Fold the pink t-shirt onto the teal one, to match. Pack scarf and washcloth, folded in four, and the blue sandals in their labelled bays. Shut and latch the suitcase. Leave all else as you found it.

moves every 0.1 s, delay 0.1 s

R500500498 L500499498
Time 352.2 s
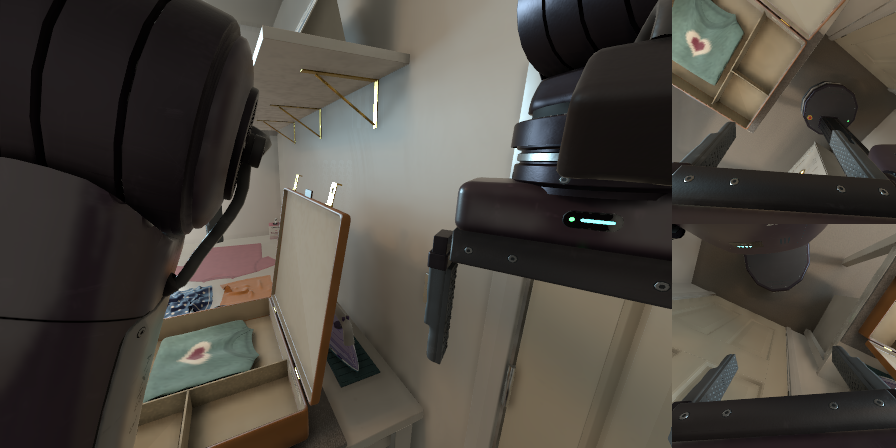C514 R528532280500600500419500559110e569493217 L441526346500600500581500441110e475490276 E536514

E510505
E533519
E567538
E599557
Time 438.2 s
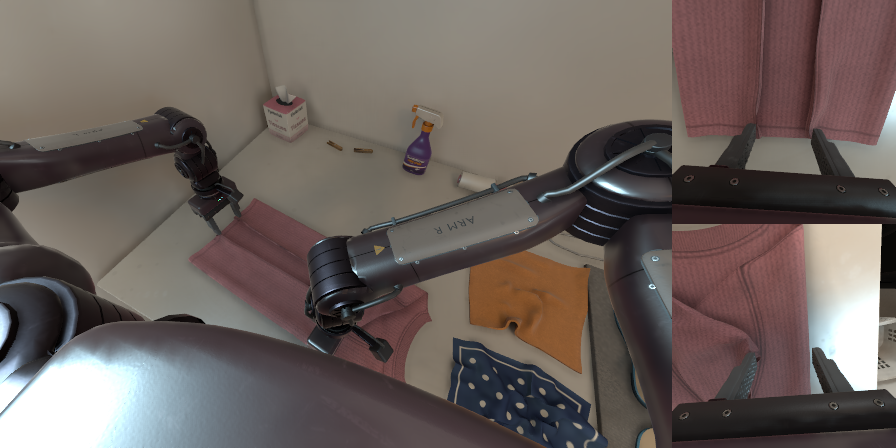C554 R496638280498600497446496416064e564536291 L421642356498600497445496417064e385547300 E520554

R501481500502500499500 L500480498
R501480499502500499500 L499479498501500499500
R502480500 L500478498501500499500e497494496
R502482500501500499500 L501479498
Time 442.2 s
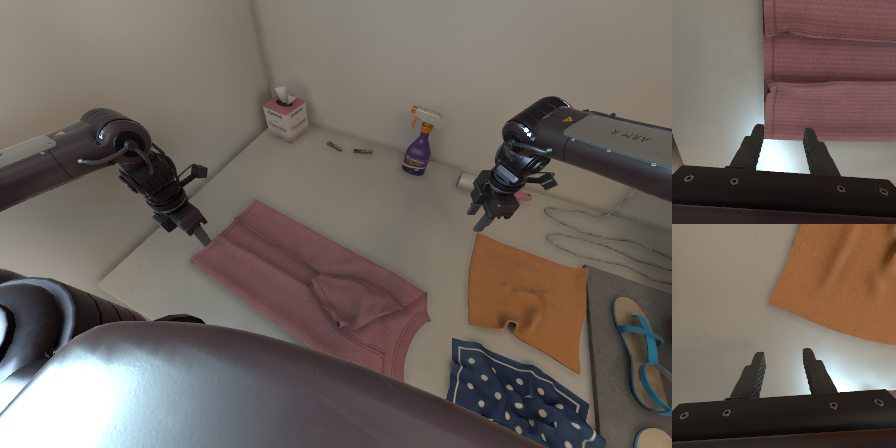C554 R589631350500600500501500400043e592535279 L412631338500600500583500444045e373547277 E520554

R503499500
hold
hold
hold
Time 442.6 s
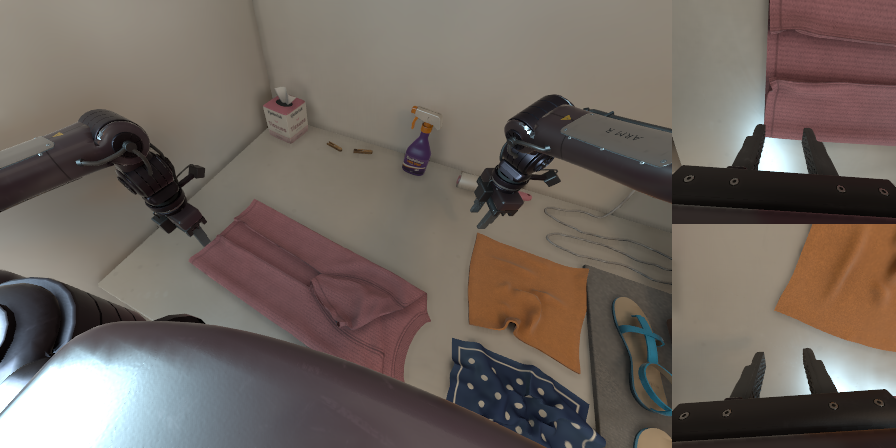C554 R591630351500600500501500400043e592535279 L411631337500600500584500446042e373547276 E520554

hold
L501499499
L502499499 B500500501
L503499500 B500500502
L503499501500501500500 B500500503
L503499501 B500500504
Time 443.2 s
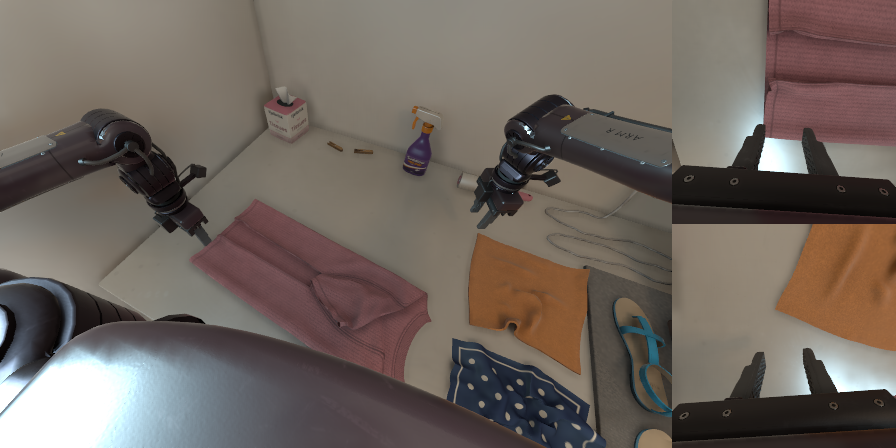C554 R591630351500600500501500400043e592535279 L412631338500600500584500445042e374547277 E520554

L505499501500501500500 B500500505
L506499502 B500500506
L506499503501501500500 B500501507
L507499503501502500500 B500501508
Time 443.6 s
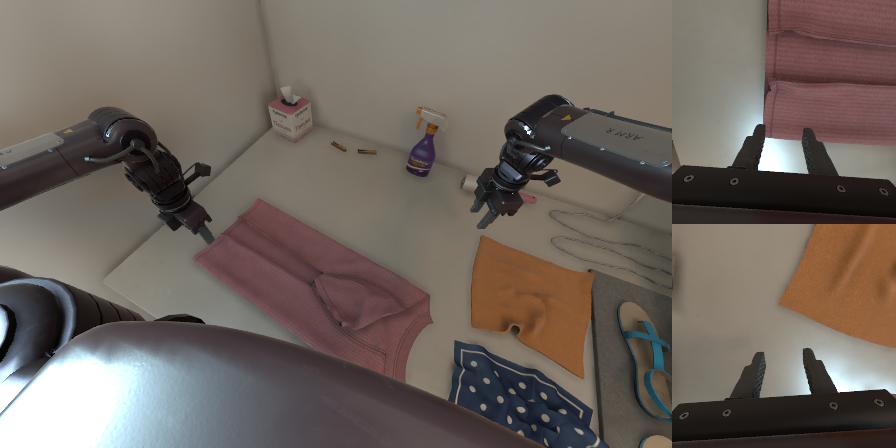C554 R591630351500600500501500400043e592535279 L414631339500600500583500444042e374547279 E520554

L508499503500502500500 B500500508
L509499504500502500500 B499500509
L511499505500502500500 B499500511
L511499505500502500500 B500500512
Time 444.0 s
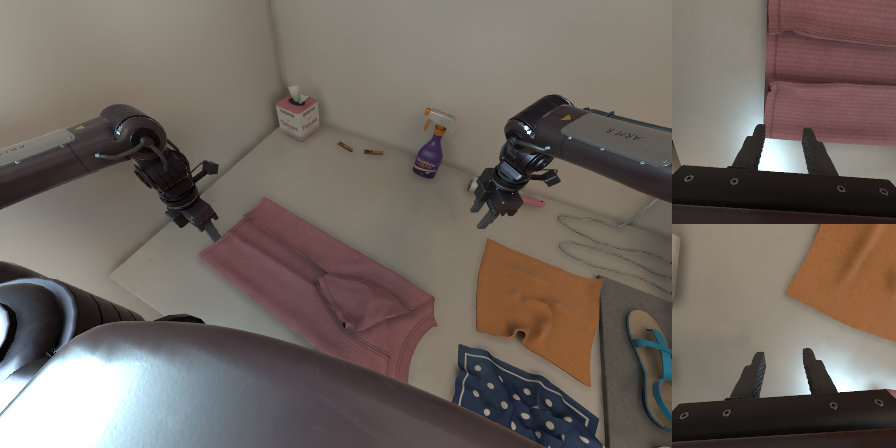C554 R591631351500600500501500400043e592535279 L418631341500600500581500441042e375547283 E520554

L511499505500503500500 B500501512
R500500499 L512499506500503500500 B500501513
L513499506500503500500 B500501514
L514499506501503500500 B500500515
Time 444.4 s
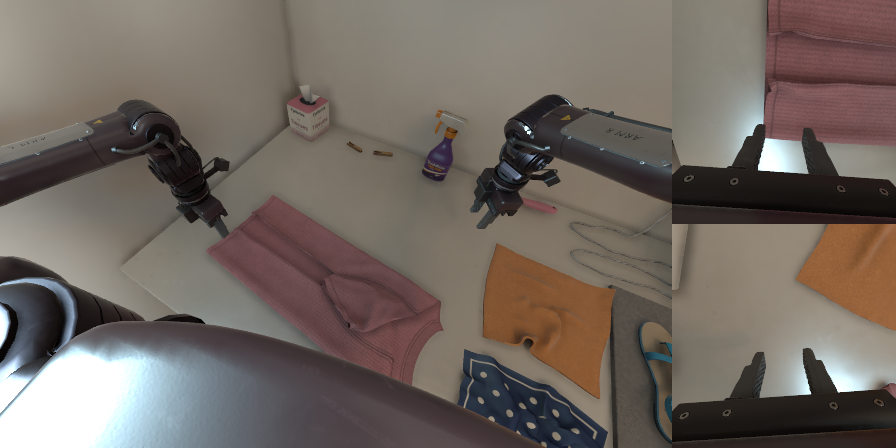C554 R591631351500600500501500400043e592535279 L423631344500600500578499438042e378547289 E520554

L515499506501503500500 B500500515
L516499506500503500500 B499501516
L517499506500504500500e510498518 B499501517
L516499506500504500500e510498517 B500501518
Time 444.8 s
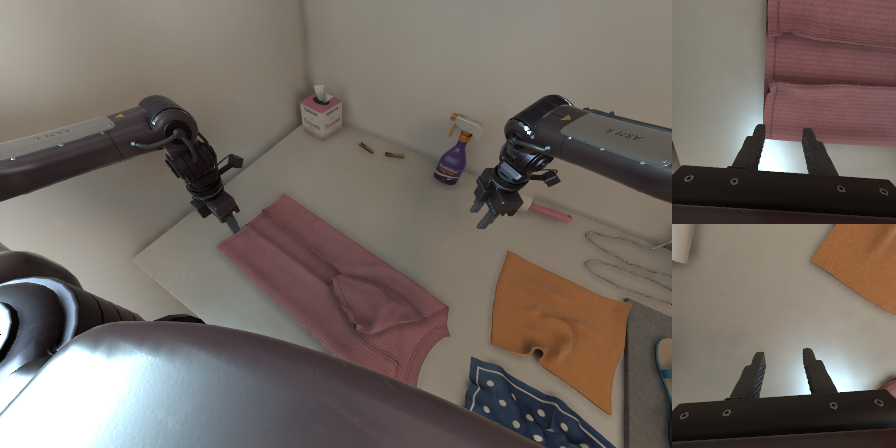C554 R591631351500600500501500400043e591535279 L430631347500600500575500434042e381547295 E520554

L517499507500503500500e511497518 B500501519
L519499508500504500500e513497518 B500501519
L520498507500504500500e513498519 B500500520
L520498506500504500500e514498518 B499500520
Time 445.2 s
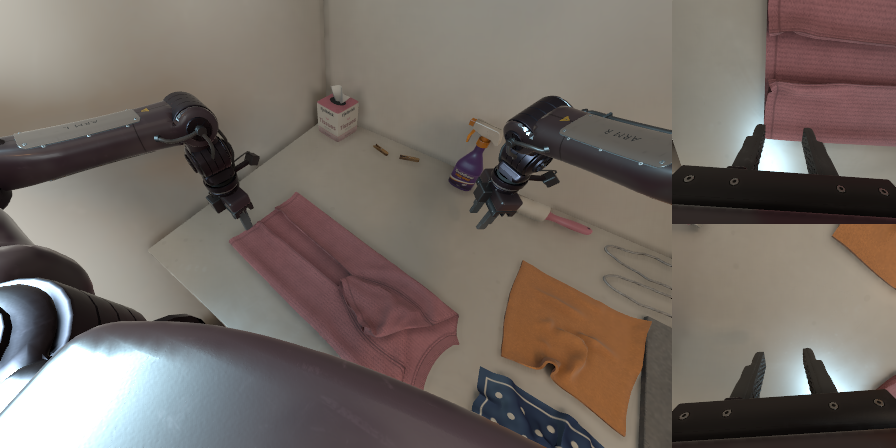C554 R591631351500600500501500400043e592535279 L438631351500600500571500430042e386545302 E520554

L521499506501504500500e514497517 B499501521
L521499506501504500500 B500501521
L521499506500505500500 B500501522
L523499507500505500500 B499501523
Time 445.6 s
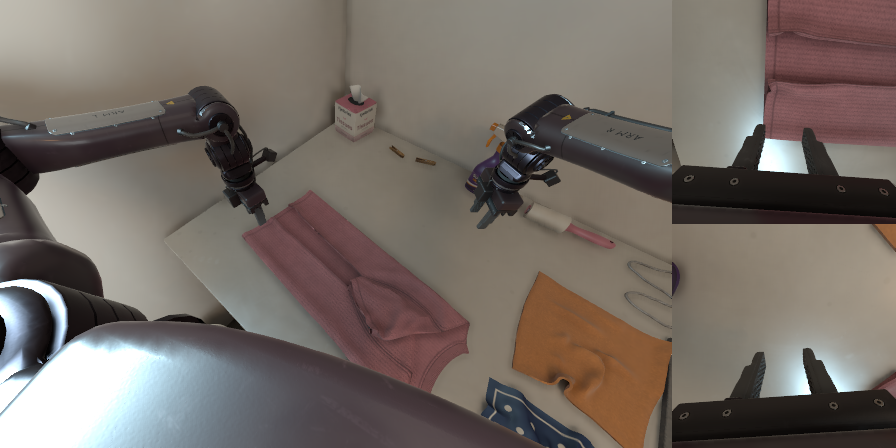C554 R591630351500600500501500400043e592535279 L447631354500600500566500425042e392544309 E520554

L524499506500505500500 B499501523
L523499505500504500500 B500501523
L524499504500504500500 B500501523
L524499505500505500500 B500501524
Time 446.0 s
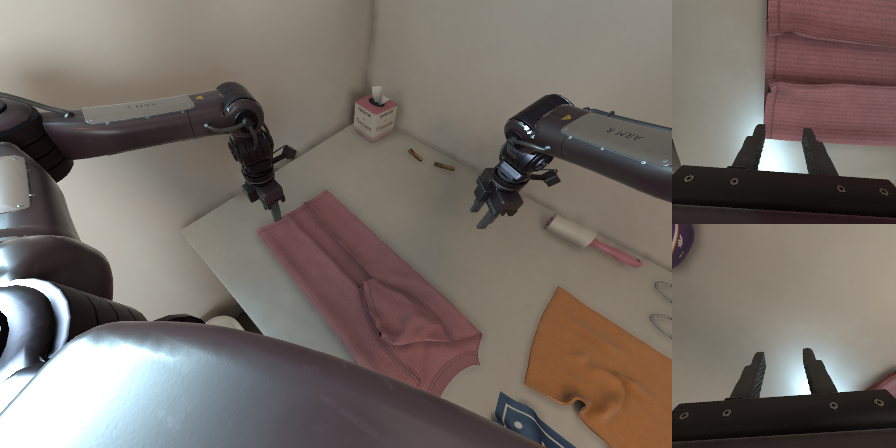C554 R591630351500600500501500400043e592535279 L457631357500600500561500421042e400544316 E520554

L525499505501505500500 B499501524
L525499504501505500500 B499500524
L525498503500505500500 B500500525
L526498502500505500500 B500501525
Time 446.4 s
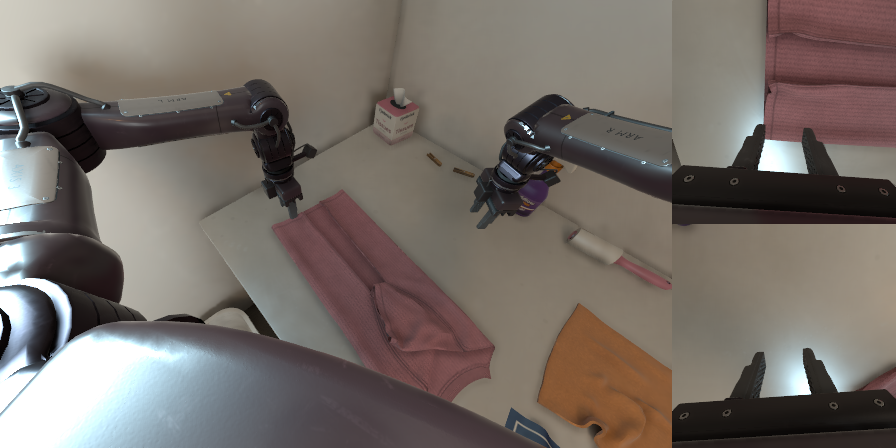C554 R591630351500600500501500400043e592535279 L468631360500600500554500416042e408544321 E520554

L526500503500505500500 B499501524
L525500502500505500500 B499501525
L525498501500505500500e523497511 B500501525
L526498501501505499500e524497509 B500501525
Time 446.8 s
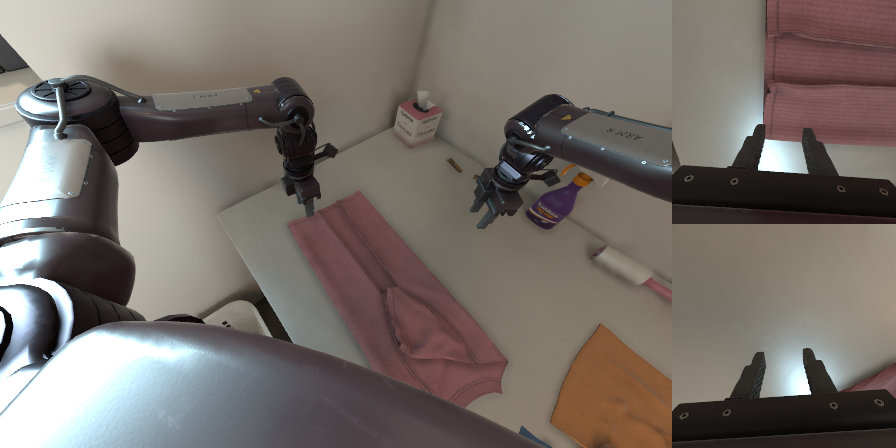C554 R591631351500600500501500400043e591535279 L479631361500600500548500412042e418544326 E520554

L526499501501505500500 B500501525
L526499500500505500500 B499501525
L526498500500505500500 B499501524
L525500498500505500500 B500501524
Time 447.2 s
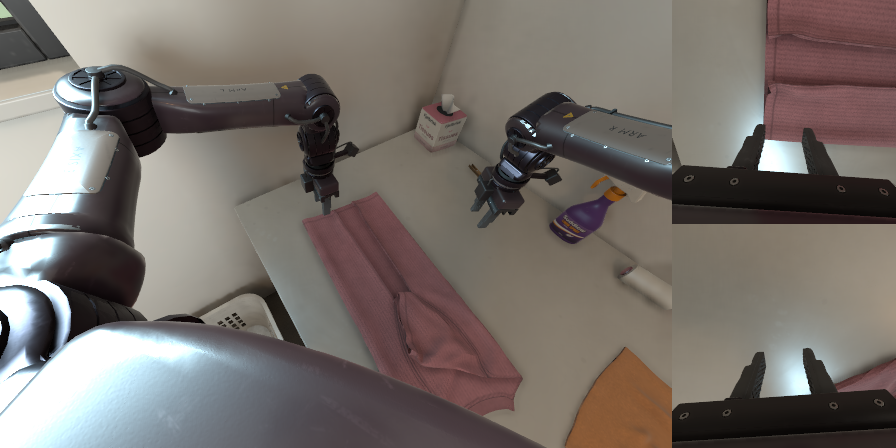C554 R590630351500600500501500400043e591534279 L491630361500600500541500409042e427542329 E520554

L525499498500505500500 B500501524
L525500499500505500500 B499501524
L525499498500505499500 B499501524
L524499497501505499500 B500501524
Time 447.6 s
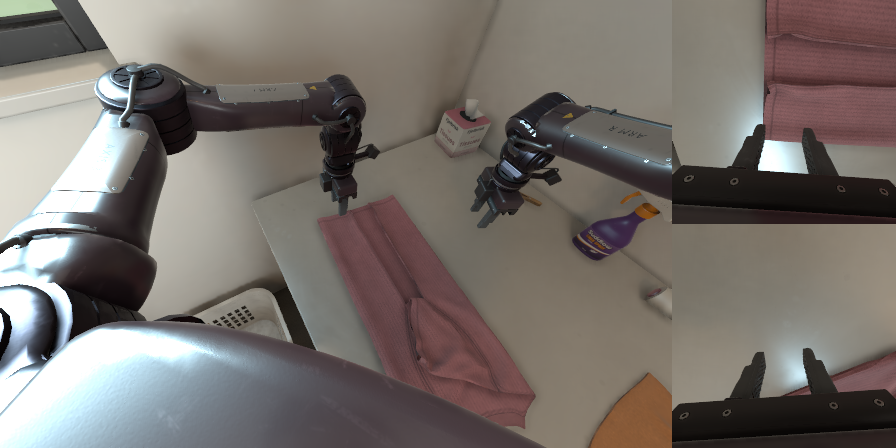C554 R590630351500600500501500400043e591534279 L502630361500600499534499406042e437543330 E520554

L523499497501505500500 B500501523
L523500497500504500500 B500501523
L523499496500504500500 B499501522
L522499495500504500500e524498500 B499500522
